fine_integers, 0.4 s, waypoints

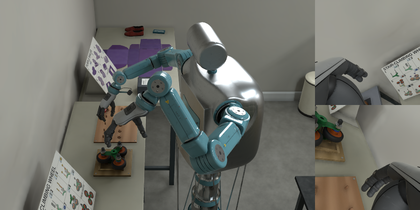R 401 -464 96, 0 0 -100, 90 43 0, 41, tips 15 19 124, 24 75 125, 7 74 125. L 464 328 593, 0 0 -100, -100 0 0, 96, tips 15 12 123, 21 -106 124, 4 -106 125. Base. Camera 668 1327 1437, -24 -78 -58, -96 29 0
40081,-46422,9621,-16774,-26551,16,4073,1499,1878,12416,2418,7473,12539,666,7429,12532,46398,32778,59250,22213,-22206,9,9600,1520,1198,12310,2116,-10569,12423,409,-10624,12529,0,0,0

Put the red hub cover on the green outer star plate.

39762,-55860,8196,-22360,-22066,59,4077,1518,1887,12419,2423,7492,12544,663,7436,12528,46406,32775,59247,22216,-22206,4,9600,1520,1198,12310,2116,-10569,12423,409,-10624,12528,3,-4,-1
